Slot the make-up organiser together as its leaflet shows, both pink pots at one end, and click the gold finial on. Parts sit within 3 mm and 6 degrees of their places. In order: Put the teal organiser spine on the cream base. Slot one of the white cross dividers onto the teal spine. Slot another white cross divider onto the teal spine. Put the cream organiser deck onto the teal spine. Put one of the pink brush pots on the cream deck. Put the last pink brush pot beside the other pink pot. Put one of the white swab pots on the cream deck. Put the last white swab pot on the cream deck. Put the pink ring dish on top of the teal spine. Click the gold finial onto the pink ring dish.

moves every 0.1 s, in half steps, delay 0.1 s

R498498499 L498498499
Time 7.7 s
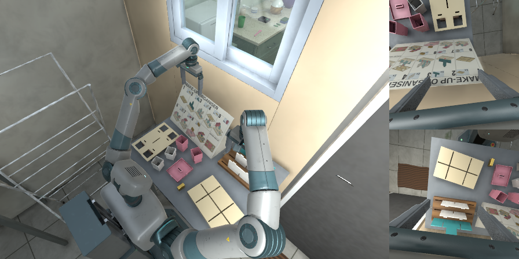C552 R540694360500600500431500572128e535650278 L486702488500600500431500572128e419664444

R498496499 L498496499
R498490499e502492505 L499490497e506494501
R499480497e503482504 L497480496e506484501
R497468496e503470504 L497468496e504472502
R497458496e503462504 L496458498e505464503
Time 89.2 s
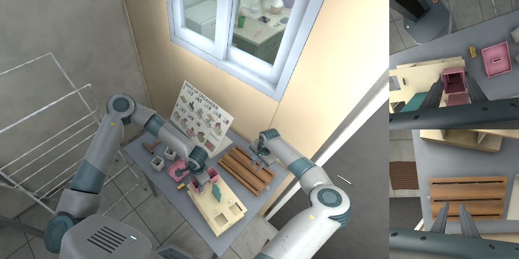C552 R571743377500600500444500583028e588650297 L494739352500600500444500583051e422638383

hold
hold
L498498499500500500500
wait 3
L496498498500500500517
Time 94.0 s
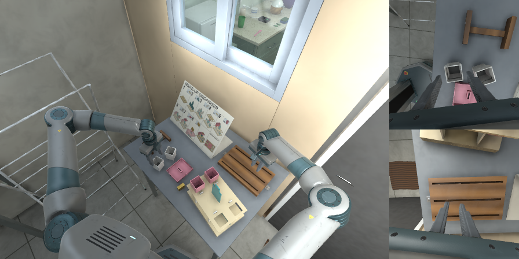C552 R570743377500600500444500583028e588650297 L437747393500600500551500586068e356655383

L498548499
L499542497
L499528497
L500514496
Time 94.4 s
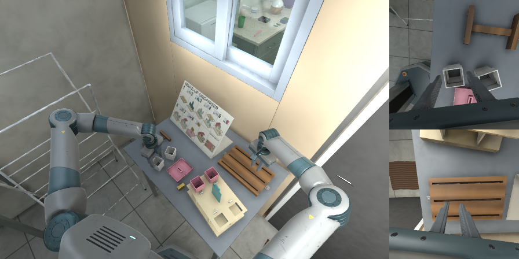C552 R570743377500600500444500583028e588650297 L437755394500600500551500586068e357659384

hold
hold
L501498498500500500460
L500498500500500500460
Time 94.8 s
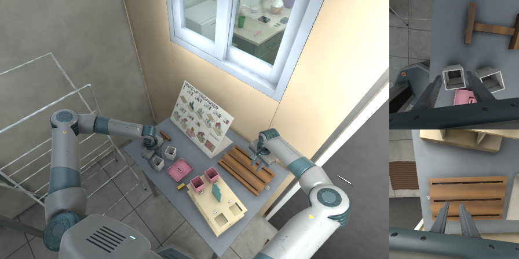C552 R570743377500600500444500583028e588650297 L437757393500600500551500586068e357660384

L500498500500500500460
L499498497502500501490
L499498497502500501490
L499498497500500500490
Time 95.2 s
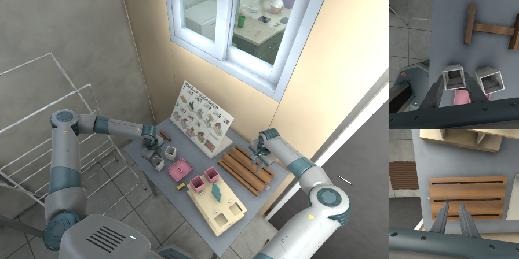C552 R570743377500600500444500583028e588650297 L437757394500600500551500586051e357660384

hold
hold
hold
hold
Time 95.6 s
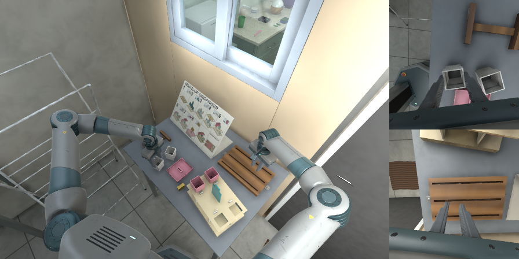C552 R570743377500600500444500583028e588650297 L437757394500600500551500586051e357660384

hold
L499484497
L500468496e503482499
L507446486500504500500e505468498
L516432468500506500500
L533422438500510500500
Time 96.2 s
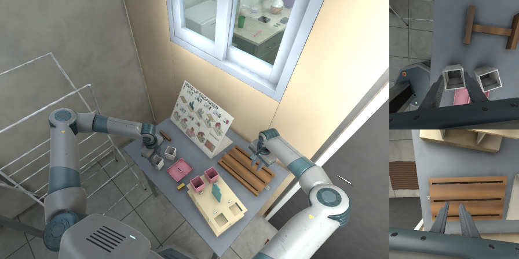C552 R570743377500600500444500583028e588650297 L437752393501600500552500586051e357657384

L549420411500512500500
L563426393499514502500
L571432386499516502500e581448516
L576436384499514502500e597446515
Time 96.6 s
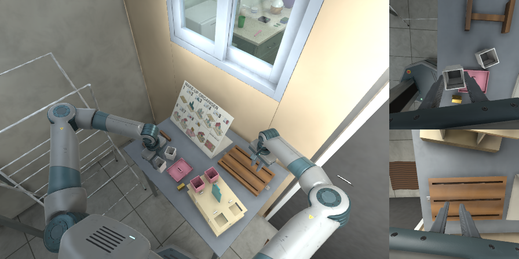C552 R570743377500600500444500583028e588650297 L445739380501600500557499582051e362650385

L580436386498514499500e610442508
L583438388498512499500
L589440390498514499500
L594444393498514499500
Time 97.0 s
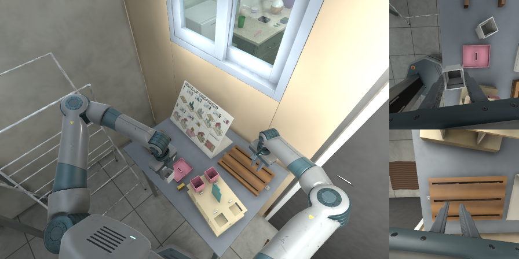C552 R570743377500600500444500583028e588650297 L459728360500600500564500577051e381639386

L600450396498514499500
L605462398498512499500e646464477
L609476398498512499500e652472469
L614488403498514499500e653484463
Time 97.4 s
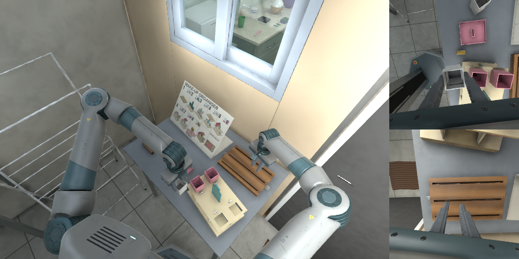C552 R570743377500600500444500583028e588650297 L476719342500600500570500571051e406631384

L618498407498514499500e651500457
L621508411499514497500e644512454
L622512418499514497500e638520449
L617516427499514497500e625524447
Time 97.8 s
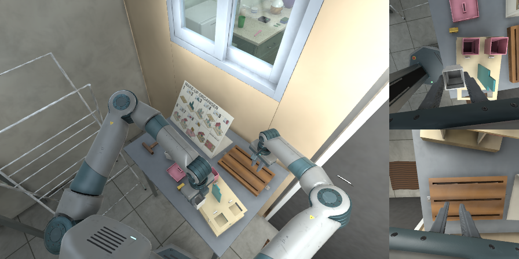C552 R571743377500600500444500583028e588650297 L497718325499600500576501565051e433629376

L605520439499514497500
L583526455499514497500
L558530469500512496500
L530530484
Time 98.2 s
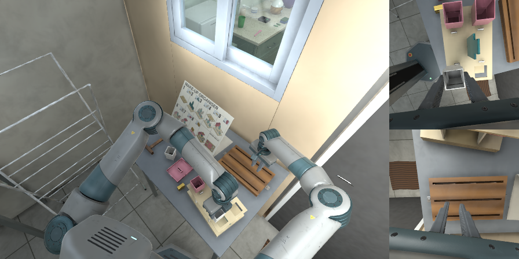C552 R571743377500600500444500583028e588650297 L516722314499600499581501558051e454633367

L510528494501504498500
L500518500
hold
hold
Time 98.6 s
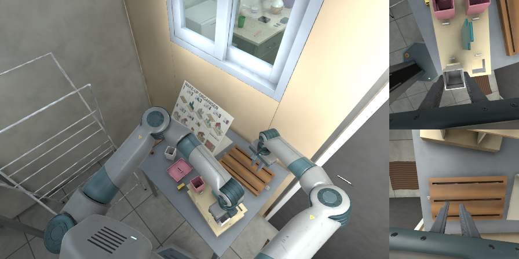C552 R571743377500600500444500583028e588650297 L520727312500600499583500555051e458637365

hold
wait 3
L496498500
L493498501
hold
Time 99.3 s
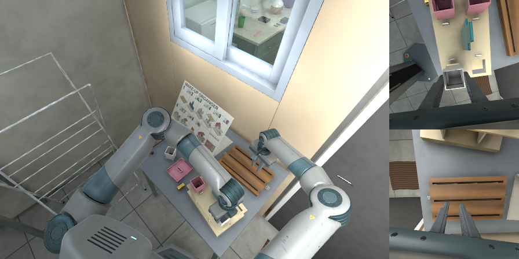C552 R571743377500600500444500583028e588650297 L520728312500600500583500555051e458637365

hold
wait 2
L498500499
L498502499
L498506499
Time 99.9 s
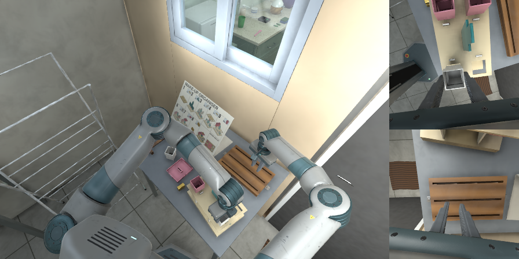C552 R571743377500600500444500583028e588650297 L520728312500600500583500555051e458637365

L498508499
L498510499
L498512499
L496512498
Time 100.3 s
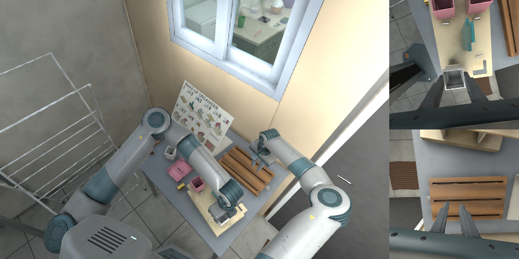C552 R571743377500600500444500583028e588650297 L520730312500600499583501555051e458638366

L496512498
L496512498
L496512498
L498512499
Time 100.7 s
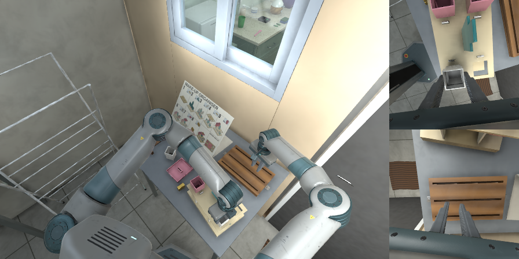C552 R571743377500600500444500583028e588650297 L520732312500600500583500555051e459640366

L498512499
L498512499
L496512498
L496512498e502508501
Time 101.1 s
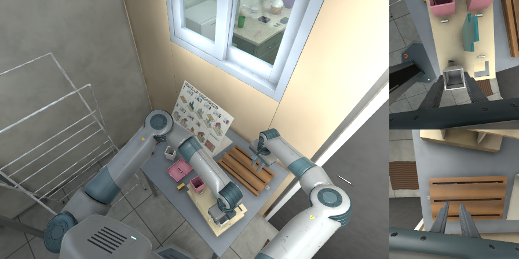C552 R571743377500600500444500583028e588650297 L520735312500600499583500555051e459641366

L496512498e502508501
L496512498e502506501
L496512498
L498512499
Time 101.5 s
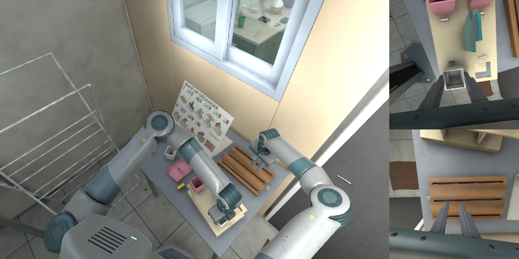C552 R571743377500600500444500583028e588650297 L520737312500600500583500555051e460642366

L498512499
L498512499
L498512499
L496512498
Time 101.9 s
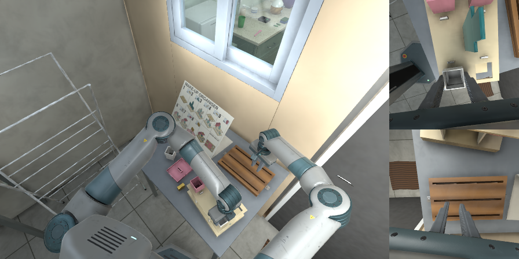C552 R571743377500600500444500583028e588650297 L520740312500600499583500555051e461644366

L496510498
L496506498
hold
hold
L496502498500500500517
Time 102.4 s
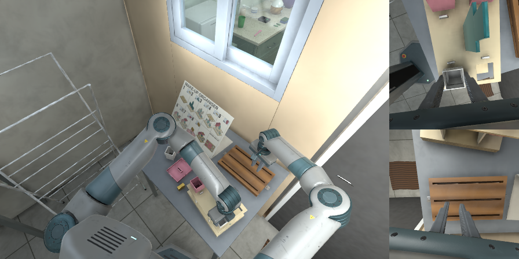C552 R571743377500600500444500583028e588650297 L520741312500600500583500555051e461645366

hold
hold
hold
L497492501
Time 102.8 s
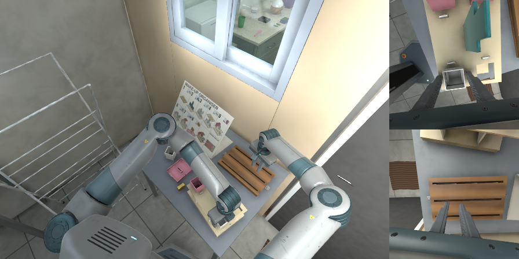C552 R571743377500600500444500583028e588650297 L520742312500600499583500555068e461645366

L497480501
L497460501
L495432502500496500500
L486404506500494500500e470442503
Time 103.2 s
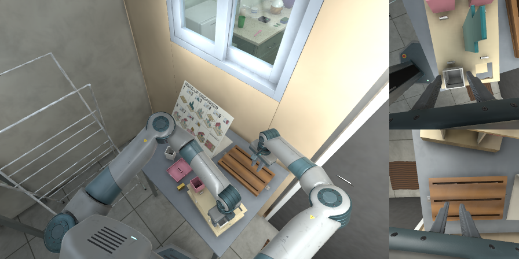C552 R571743377500600500444500583028e588650297 L520739312500600500583500555068e460644366

L470384519500490500500e448428510
L454376533500488500500e428426518
L443384543500486500500e416436525
L434402552500484500500e409448530
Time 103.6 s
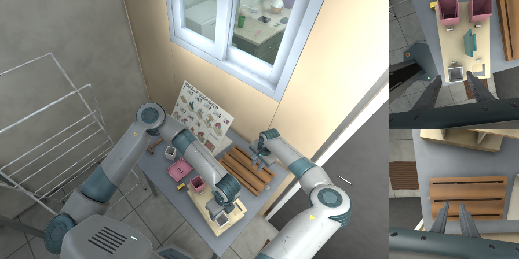C552 R571743377500600500444500583028e588650297 L516721315500600500580500560068e452632367

L421436568500484500500e397468540
L409468582499482502500e386488548
L400502595499480502500e376510554
L397524603499480502500e375526553
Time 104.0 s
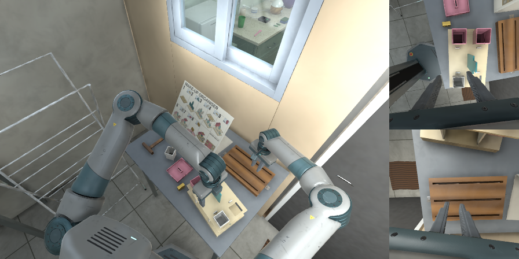C552 R571743377500600500444500583028e588650297 L504708327501600500574499567068e434624374

L401540607502480501500e376538550
L404544611502482501500e378544542
L410548612502482501500e382548535
L415550616501482503500e385550529
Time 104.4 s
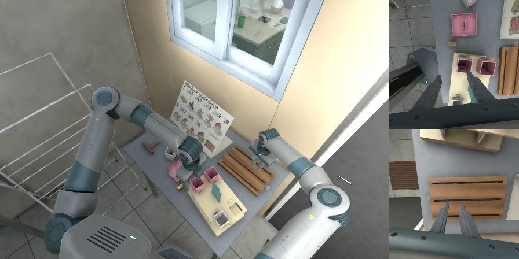C552 R571743377500600500444500583028e588650297 L487713346501600500565500576068e411629383

L420552619502480501500e393550522
L424552621502480501500e402552516
L428554621502480501500e411554511
L433556623502482501500e425552507
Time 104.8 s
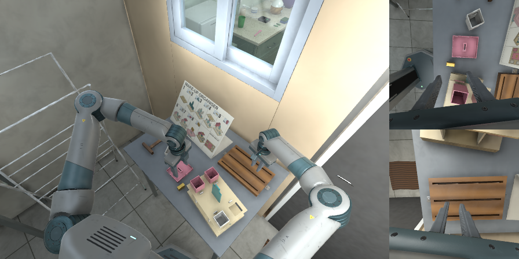C552 R570743377500600500444500583028e589650296 L473722367501600499556500583068e391638387

L439556626502482501500e435552505
L445558627502480501503e449546503
L450558622502480501500
L456558614502480501500
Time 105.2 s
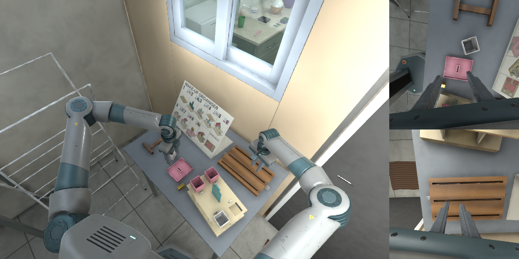C552 R570743377500600500444500583028e589650296 L462733389500600499546501589071e378647388

L467552597503482499500
L477546576503484499500
L487536547503488499500
L495526524503492499500
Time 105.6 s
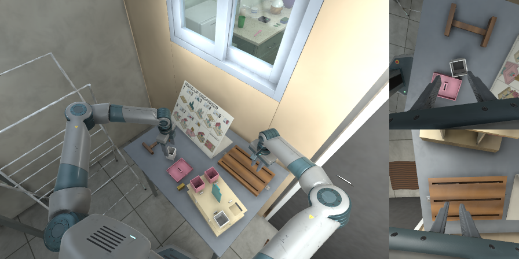C552 R570743377500600500444500583028e589650296 L455743407500600499536501593071e374654389

L498514508
hold
L501498498502498501500
hold
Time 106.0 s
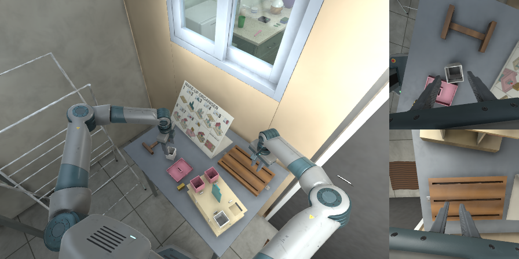C552 R570743377500600500444500583028e589650296 L454747411500600500532500595071e374656389

hold
hold
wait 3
L502498496
hold
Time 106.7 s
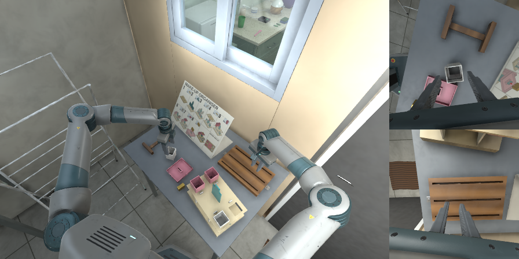C552 R570743377500600500444500583028e589650296 L454746411500600500532500595071e375656389

hold
hold
L499512497
L499526497e512512504
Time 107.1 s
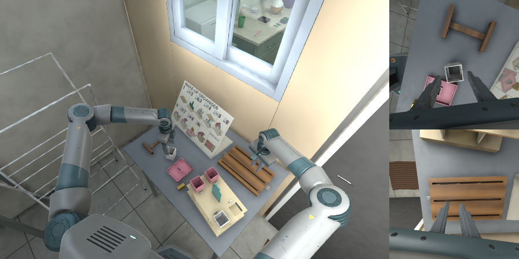C552 R570743377500600500444500583028e589650296 L455746411500600500532500595071e375656389

L499542497
L498548499
L498542499
L499530497
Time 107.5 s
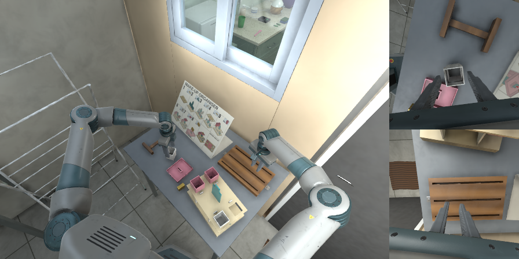C552 R570743377500600500444500583028e589650296 L455754411500600500532500595071e376659390

hold
L499504497
hold
L498498499500500500460
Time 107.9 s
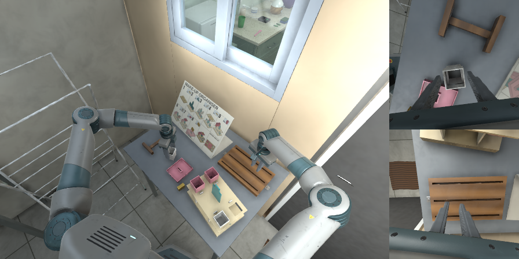C552 R570743377500600500444500583028e588650296 L455757410500600500532500595071e376661390

L499498497500500500460
L499498497500500500460
L499498497500500500490
L499498497500500500490
L499498497500500500490
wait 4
L499482497
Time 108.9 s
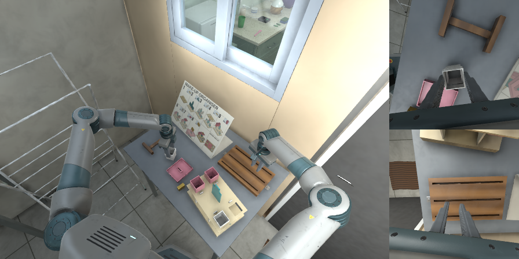C552 R570743377500600500444500583028e588650296 L455757410500600500532500595051e376661390

L502464496500502500500
L516434490500506500500e510466498
L535414480500512500500e525454499
L565400464500516500500e549444500
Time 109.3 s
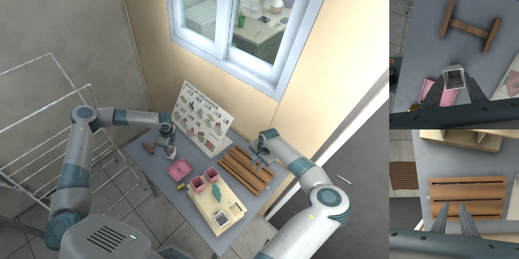C552 R570743377500600500444500583028e588650296 L455752410500600500533500594051e376659390

L587398447500520500500
L602402435500520500500
L605404430500520500500
L603406424500518500500e596450492
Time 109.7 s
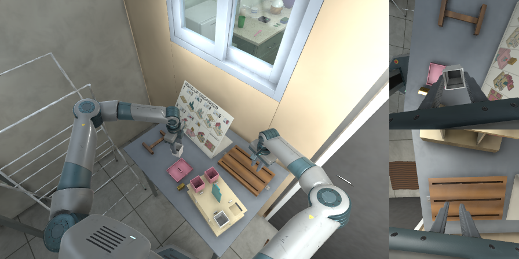C552 R570743377500600500444500583028e588650296 L469735402500600500543500590051e386649389

L602406422500518500500e598448487
L601408419500516500500e599446481
L599412415500516500500e601452477
L600420409498516499500e601456473
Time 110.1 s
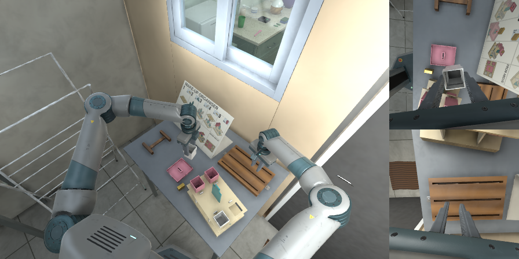C552 R570743377500600500444500583028e588650297 L487718389500600501553500585051e403639387

L599430402498518499500e603462469
L600448394498518499500e607472465
L600464387500520500500e612480460
L598476381500520500500e612486456
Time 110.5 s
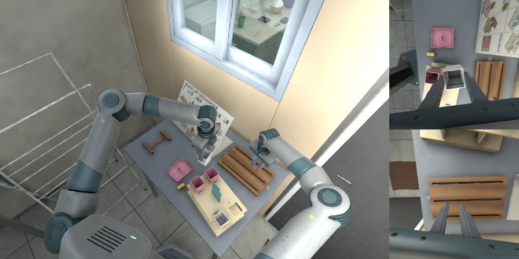C552 R571743377500600500444500583028e588650297 L505706373500600500561500579051e421631382

L593482377501520498500e609490452
L586488378499520497500e604494449
L578498380499520497500
L565520394498518499500
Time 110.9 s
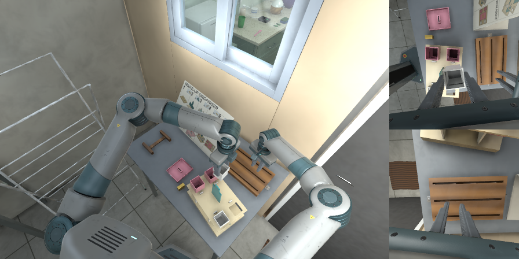C552 R571743377500600500444500583028e588650297 L522703351499600500571500571051e440628373

L552544405500516500500
L545572415501514498500
L540590420499516497500e568550472
L531594433498516499500
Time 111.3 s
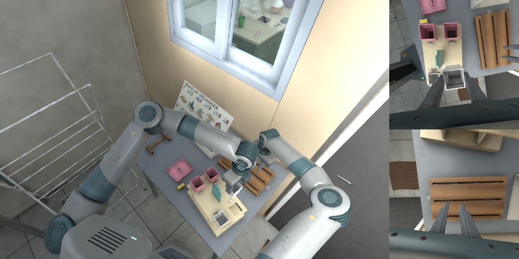C552 R571743377500600500444500583028e588650297 L533709334499600500577500563051e455631365

L522584448498514499500
L511564470501510498500
L503544486
L497522496
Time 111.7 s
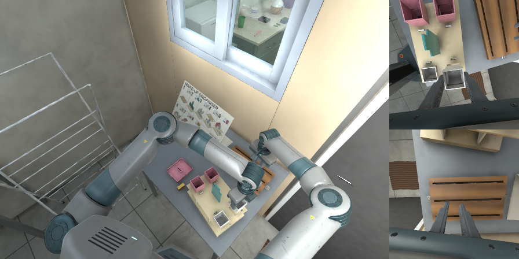C552 R571743377500600500444500583028e588650297 L538725324499600500583501556051e464640362

hold
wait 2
L498498499
hold
hold
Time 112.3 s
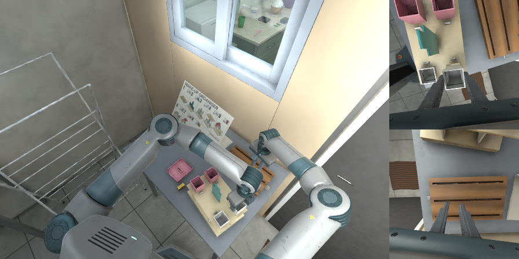C552 R571743377500600500444500583028e588650297 L538728324500600500583500556051e464642362

L497502501
L497506501
L497510501
L497510501
L496512498
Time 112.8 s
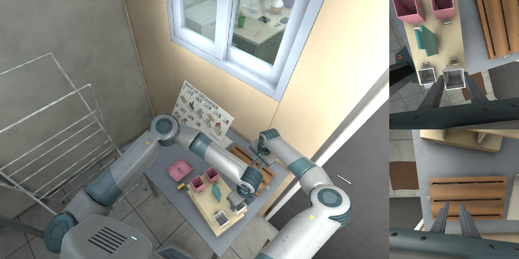C552 R571743377500600500444500583028e588650297 L538729324500600500583500556051e465643362

L496512498498500499500
L496512498
L498512499
L498512499
